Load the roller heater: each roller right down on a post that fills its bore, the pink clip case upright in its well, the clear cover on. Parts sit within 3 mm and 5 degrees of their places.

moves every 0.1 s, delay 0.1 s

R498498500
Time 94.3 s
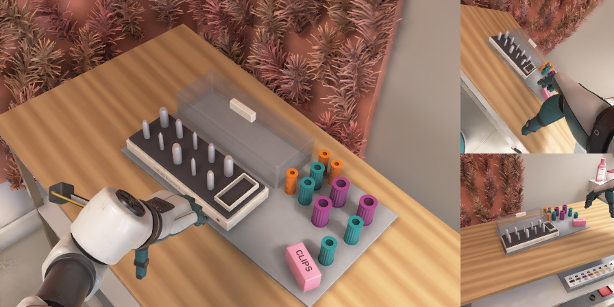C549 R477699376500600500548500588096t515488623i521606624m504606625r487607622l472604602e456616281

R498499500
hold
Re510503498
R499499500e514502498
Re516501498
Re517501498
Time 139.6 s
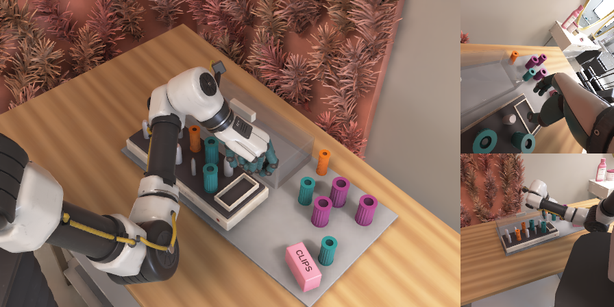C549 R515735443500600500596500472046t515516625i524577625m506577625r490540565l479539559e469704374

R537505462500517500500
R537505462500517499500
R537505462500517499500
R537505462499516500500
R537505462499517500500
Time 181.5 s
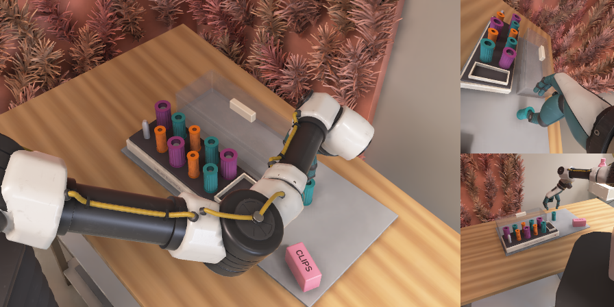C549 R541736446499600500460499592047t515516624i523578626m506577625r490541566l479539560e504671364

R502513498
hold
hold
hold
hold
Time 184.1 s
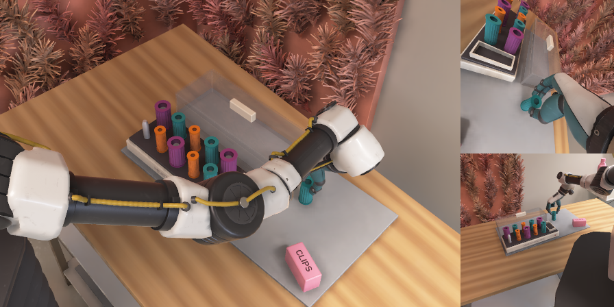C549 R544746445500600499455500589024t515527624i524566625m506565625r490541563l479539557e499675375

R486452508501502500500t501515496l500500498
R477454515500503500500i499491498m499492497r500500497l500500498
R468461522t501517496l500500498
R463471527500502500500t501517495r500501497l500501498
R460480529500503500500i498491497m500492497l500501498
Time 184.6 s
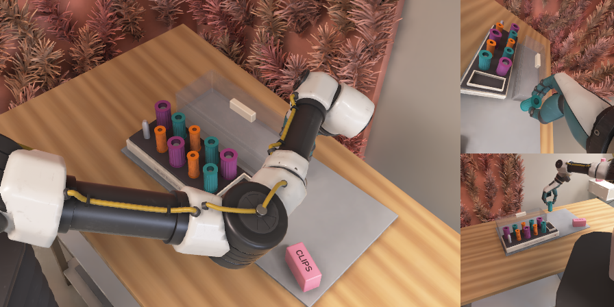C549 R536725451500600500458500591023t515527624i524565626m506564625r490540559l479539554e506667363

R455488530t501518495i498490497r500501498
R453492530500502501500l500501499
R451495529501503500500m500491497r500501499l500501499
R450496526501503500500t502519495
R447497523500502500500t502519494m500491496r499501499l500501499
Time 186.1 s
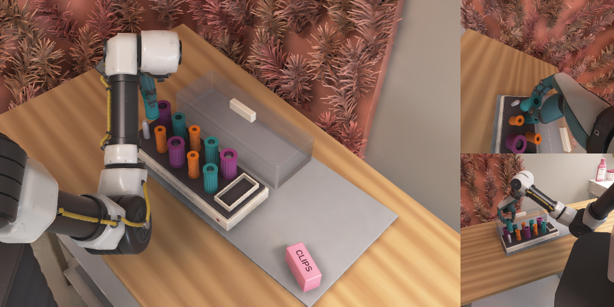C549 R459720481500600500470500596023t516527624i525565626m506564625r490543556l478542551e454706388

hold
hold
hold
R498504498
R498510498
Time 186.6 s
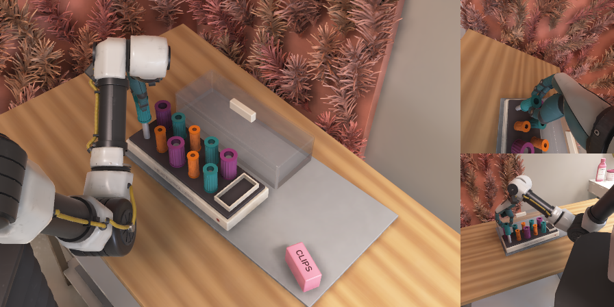C549 R456723481500600500471500596023t516527624i525565626m506564625r490543556l478542551e449707388

R499516499
R500518500
R500521499
R499521499
R499518499
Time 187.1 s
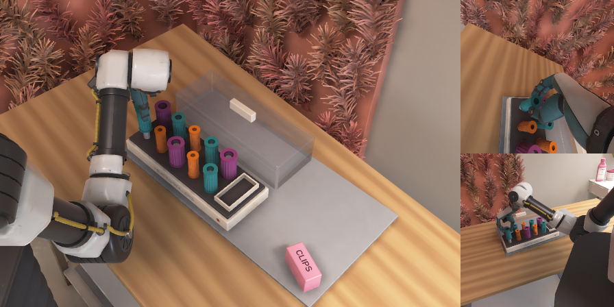C549 R456732481500600500471500596023t516527624i525565626m506564625r490543556l478542551e448709385

R499512499
R499505499
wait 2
Rt501515496i498492498m500493498
Rt500505499i499497499m500498499
R499497499t500499500i500501500m500501500
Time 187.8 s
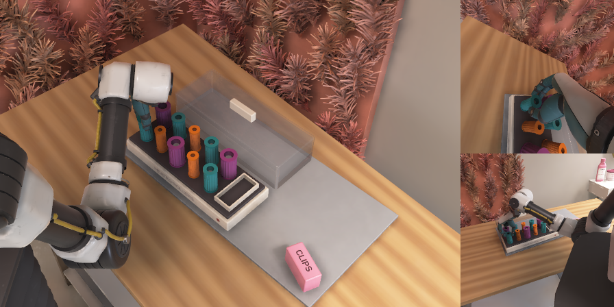C549 R456738481500600500471500596023t516527624i524565626m506564625r490543556l478542551e448709384

R499495499t500497500i500503500m500503500
R500487498500502500500t500495500i500505500m500505500
R501479497500506500500t500484499i500518499m500518499r500500503l500498504
R506479492500511500500t500474500i500526500m500527500r500499504l500499503
R511484487500515500500t500469499i499529500m500532500r500498507l501498506
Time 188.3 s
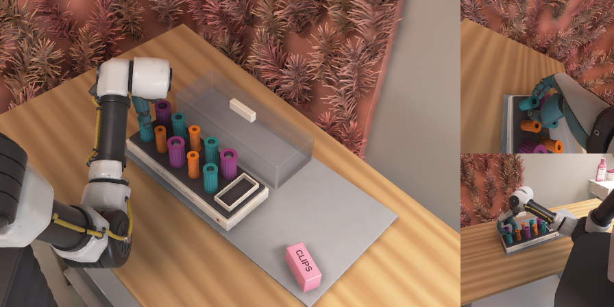C549 R456734481500600500475500597039t516519624i524573626m506573625r490543557l478541552e448709384

R516490483500517500500t500479499l501500503
R518494481500518500500i499509498r500500503l500500503
R518498480500519500500i500503499r500500502l500500502
R518499480500519499500r500500502
R518500480499519499500
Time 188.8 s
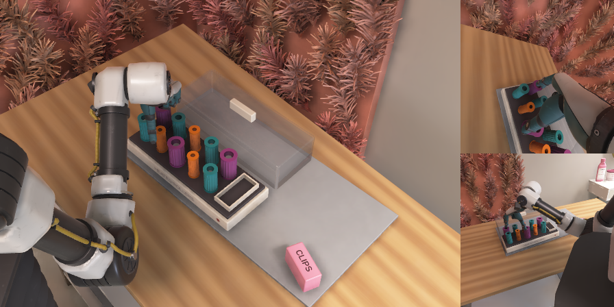C549 R463729474499600500502500600096t515489623i523601626m506604625r490541563l478540557e452711376

R518500481499519500500l501500501
R518500481500519500500r500499501
R518500480500519500500l501499501
R518500480500519499500
R518500481499519499500
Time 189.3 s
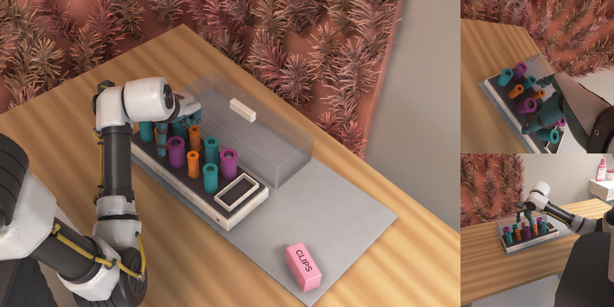C549 R475730462499600500539500592096t515489623i524603625m506605625r490540566l479540559e456712366

R518500481499519500500
R518500481500519500500
R518500481500518499500
R519500480499519499500
R518500481499519500500
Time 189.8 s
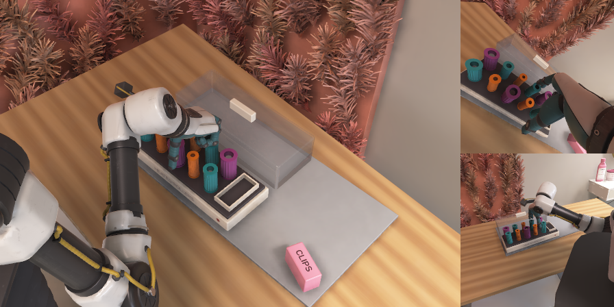C549 R485731452500600500568500573096t515489623i524603625m506605625r490540566l479539560e461711359

R518501481500519500500
R518500481500519500500
R519500481500519499500
R519500481499519499500
R518500481499519500500
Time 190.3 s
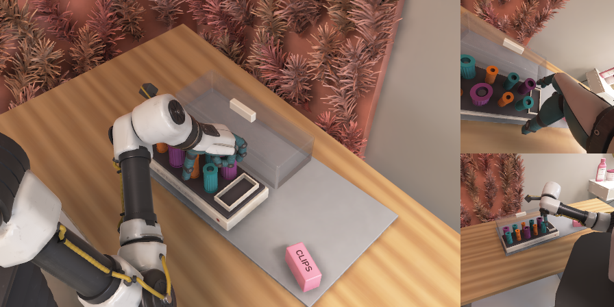C549 R495731442500600501589500546096t515489623i524603625m506605625r490540566l479539560e468708354

R518500481499519500500
R518500481500519500500
R518500480500519500500
R518500480499519500500
R518500481499519499500
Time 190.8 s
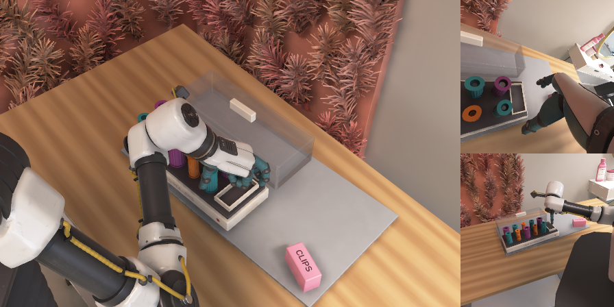C549 R504732433500600501599500516096t515489623i524603625m506605625r490540566l479539560e477702350

R518500482499519499500
R518500482500519500500
R519499481500519500500
R518500481500519500500
R518500481500519500500
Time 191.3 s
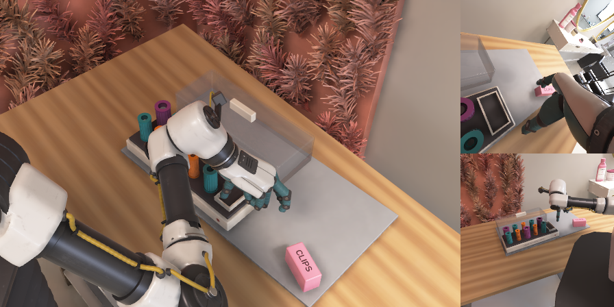C549 R516733422500600500598500478096t515489623i524603625m506605625r490540566l479539560e488693347

R518499481499519500500
R518499481499519500500
R518500481500519500500
R518500482500519500500
R519501482500519500500
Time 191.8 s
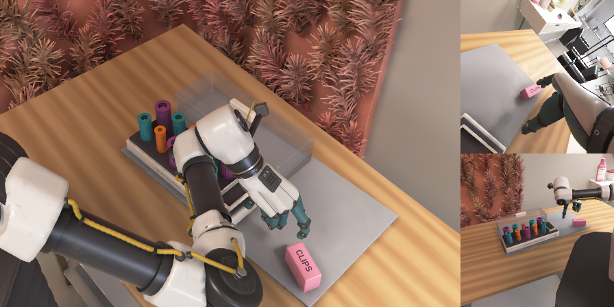C549 R526734412500600500585500447096t515489623i524603625m506605625r490540566l479539560e499679345

R518503482499519500500
R517505482499519500500
R515509483500518500500
R513514486500518500500
R510517489500517500500
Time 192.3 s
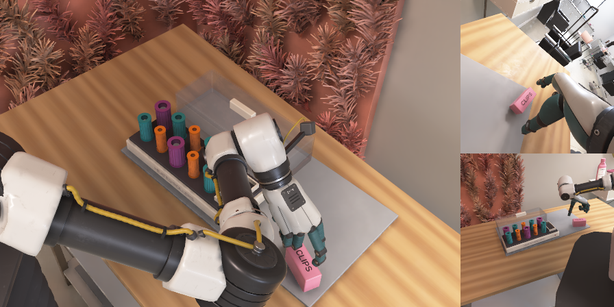C549 R536737403500600500561500421096t515489623i524603625m506605625r490540566l479539560e505669345

R504512494500512500500
hold
R499499500
hold
hold
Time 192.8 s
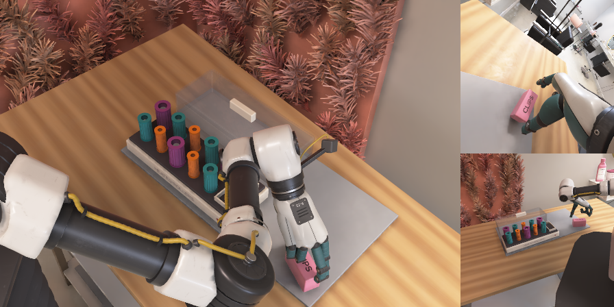C549 R539743400500600500547501412096t515489623i524603625m506605625r490540566l479539560e501676347

hold
hold
R499498501
hold
R499499501
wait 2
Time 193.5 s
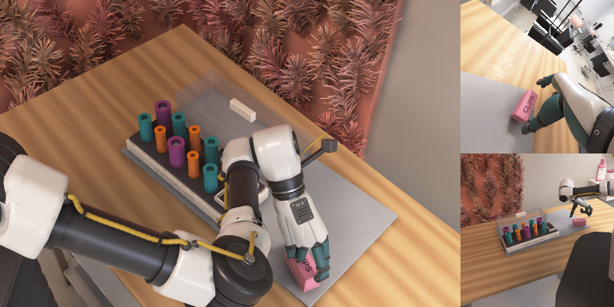C549 R539743400500600500547501412096t515489623i524603625m506605625r490540566l479539560e501677347

hold
R500504499500504500500
R500510499500508500500
R499509500500507500500
hold
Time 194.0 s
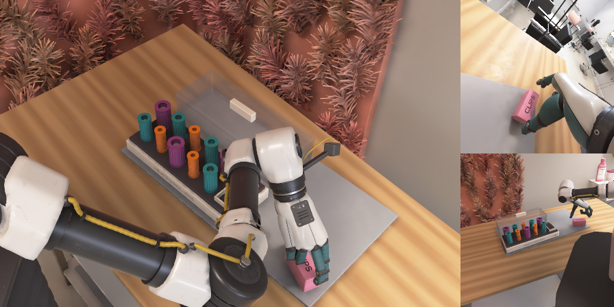C549 R539745400499600501542501409096t515489623i524603625m506605625r490540566l479539560e499681349

hold
hold
R498506499t500508501i500496500m500495500
R498514499i500496500
R498514500t499507501i500497500m500495500
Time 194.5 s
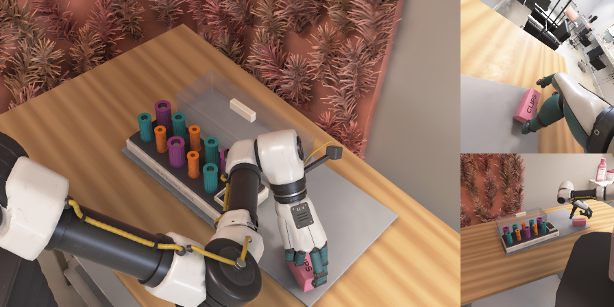C549 R539747400500600501540501408096t516491624i524602626m506603625r490540566l479539560e497683350

R499508501499500499500t499505500i500502499m500495500
R499503501i500507498m500495500
Rt500499500i501508498m500495500
Rm500495500
Rm500495500
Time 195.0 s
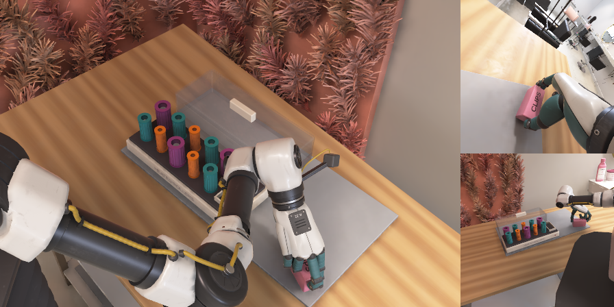C549 R539752400500600500540499408084t515499624i523600626m506595625r490540566l479539560e493688352

Rt500506500i500499500m500498500
Rt501516501i499493502m500495500r500501498l500500498
Rt501525500i499489502m500491499r500500497
R499497500i499491502m500488499l501500497
R499491501501498500500t500521499i500492501m500483498r500500497
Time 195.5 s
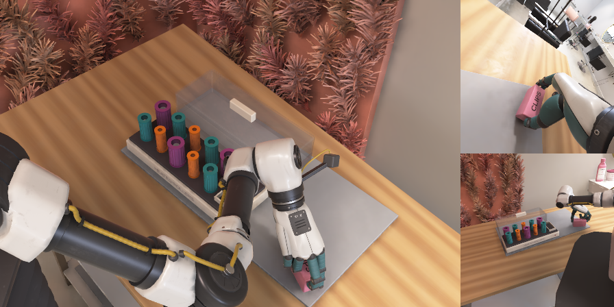C549 R539752400500600500540500408080t515501625i523599626m506594625r490540565l479539558e493688352

R497484503502496500500t500521499r500500497l501501497
R494483507502491500500r500500497
R490488510501486501500t499523499i500495501m500484499r500500497l500500498
R488491513501482501500r500501497l500500498
R489492514501481500500
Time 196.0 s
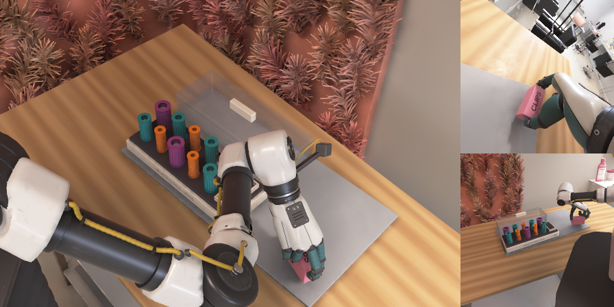C549 R537747402500600502548502412077t516502625i523595627m506593625r490540561l479540554e496684348

R489492514501482500500
R488492514502482500500t500522499r500501498l500501499
R488492514502481500500
R489492514502481499500
R489492514502482499500r500501499l500501499
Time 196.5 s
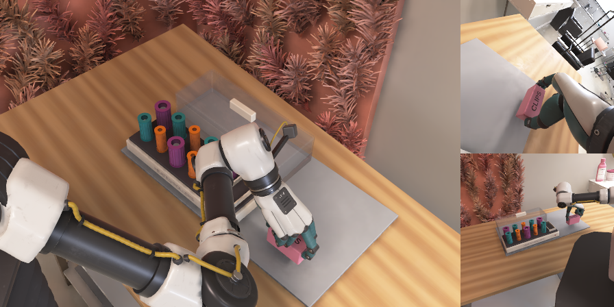C549 R531744410498600504577504436077t515502625i524596627m506594625r490541557l478541552e496684345

R488493514502482500500
R488492514501482500500
R488492515501481499500
R488492515502482499500
R488493514502482499500
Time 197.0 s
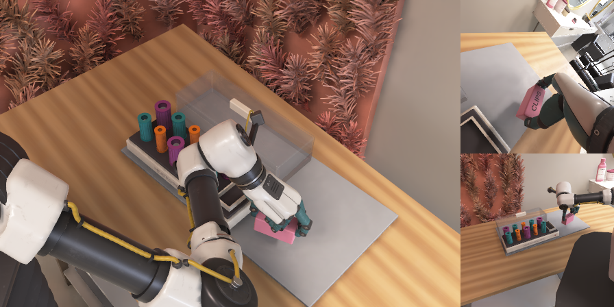C549 R525740417498600506594504465077t515502625i524596627m506594625r490542556l478542551e496683342

R488492514502482499500
R488492514502481499500
R489492515502481499500
R489493515502482499500
R488493515502482499500
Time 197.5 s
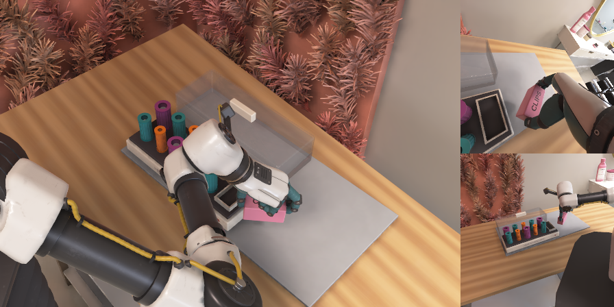C549 R520737424497600508600503498077t515502625i524596627m506594625r490542556l478542551e498680339

R488493514502482499500
R488492515502481499500
R488492515502481499500
R488493515503482499500
R488493515503482498500
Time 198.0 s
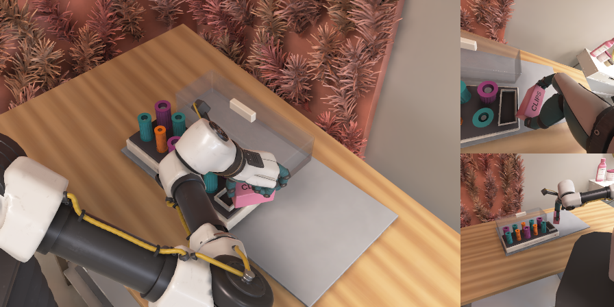C549 R514734431496599510596501528077t515502625i524596627m506594625r490542556l478542551e501674338

R488494515502482498500
R488496514502483498500
R490502512502484499500
R492507509502485499500
R495510506502487499500
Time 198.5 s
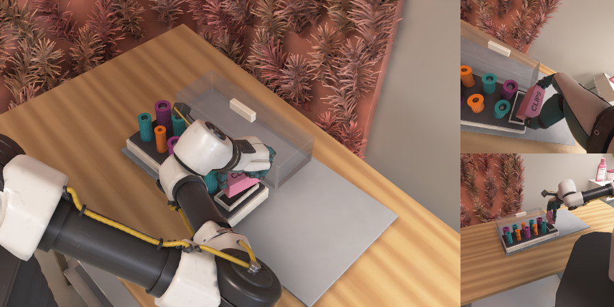C549 R508732438495599513581496559077t515502625i524596627m507594625r490542556l478542551e503671338

R497509503502489499500
R499506501502493499500
R499501501
hold
hold
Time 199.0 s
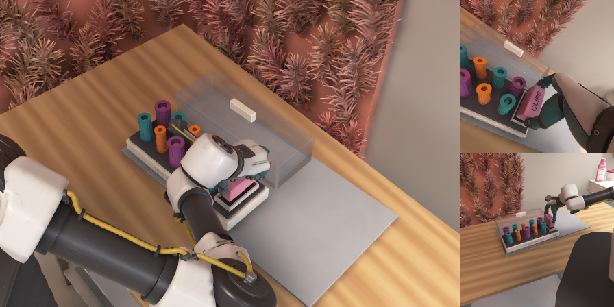C549 R507736440495599515570493571077t515502625i524596627m506594625r490542556l478542551e501673336

hold
hold
R499499501
hold
R499499501
hold
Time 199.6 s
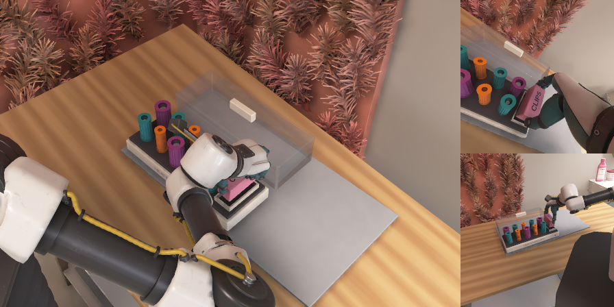C549 R507736440495599515570493571077t515502625i524596627m507594625r490542556l478542551e501673336

hold
R498503500
R498506500
R498506500500499499500
R498503500
R499501498
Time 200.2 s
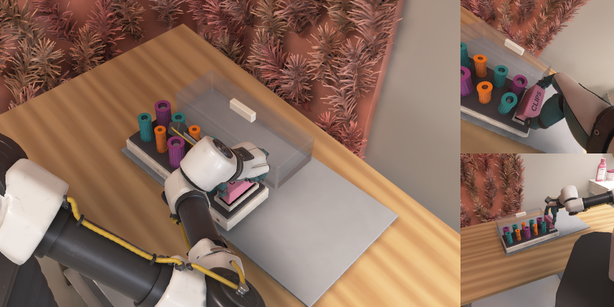C549 R507738440495599515570493571077t515502625i524596627m507594625r490542556l478542551e498678335

R499501496
R499501497
R499501499498500500500
R499503502495500498500
R497505504493500497500
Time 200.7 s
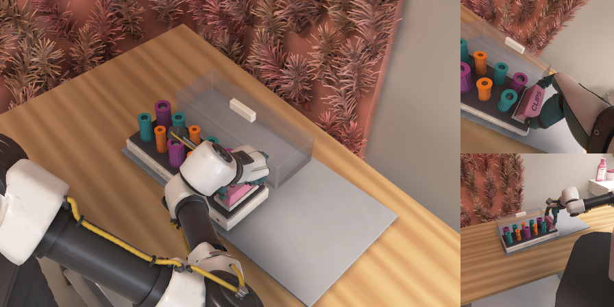C549 R507739439496599515569493572077t515503625i524596627m507594625r490542556l478542551e498678334

R496506507491500497500
R496505508491500497500
R497503506494500498500
hold
hold
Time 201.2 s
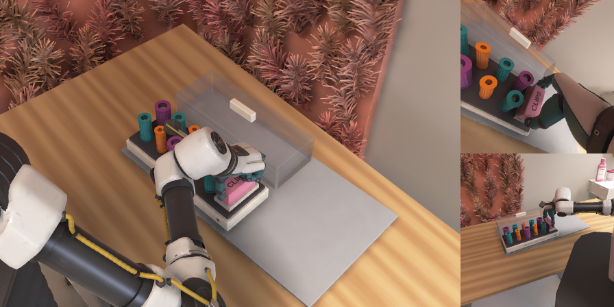C549 R506742441500600502569498572077t515503625i524596627m507594625r490542556l478542551e487693341

R499499500t501517500i500497501m500487500r500501500
Rt500506500i500499500m500496500
R499498501t500499500i500501500m500501500r500499500
R499496501t500497500i500502500m500503500r500499500
R499489501t500495500i500503499m500505500
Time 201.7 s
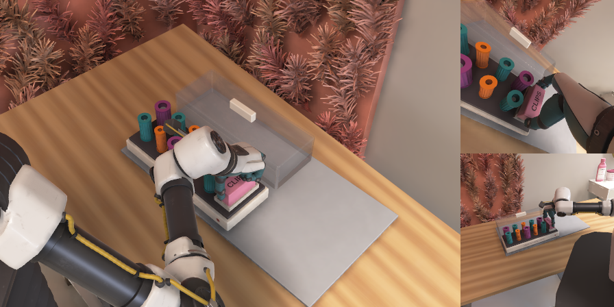C549 R507742441501600501569499572080t515501624i524597627m507595625r490543556l478542551e487693341

R499482501
R499478507t500495500i500503499m500503500r500500501l500500501
R500478512r500500503l500500503
R500485511i500503499r500499503l500499503
R499493505499500500500i500503499r500499507l501498505
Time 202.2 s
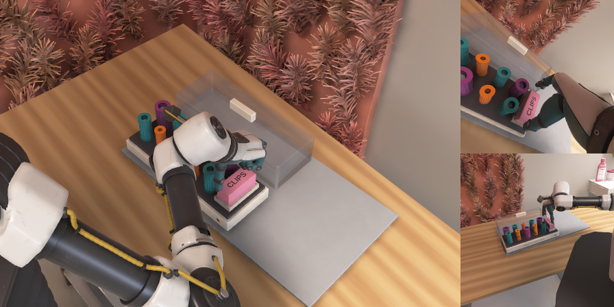C549 R507734443500600502569499572090t514494624i524597627m507600625r490542558l478541552e491689343

Rl501498504
Rl500500503
Rr499500502l500500502
Rl500500502
R500499508t500512500i500496498m500488500r500500501
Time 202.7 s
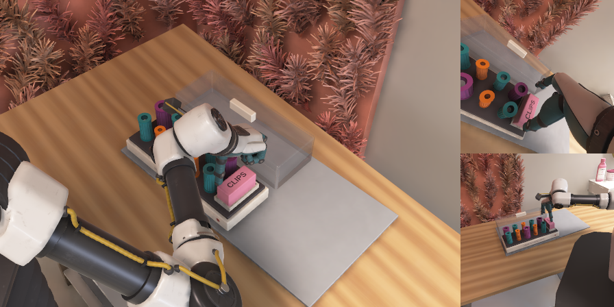C549 R507733444500600501569499572090t515494624i523596627m507600625r490541565l478540558e491690345

R501497522r500500501
R502496538t500510500i500496498m500488500
R502496550t500510500i501492499m500488500
R503496556t500511500i501488500m500488500
R503495557t500510500i500488500m500488500
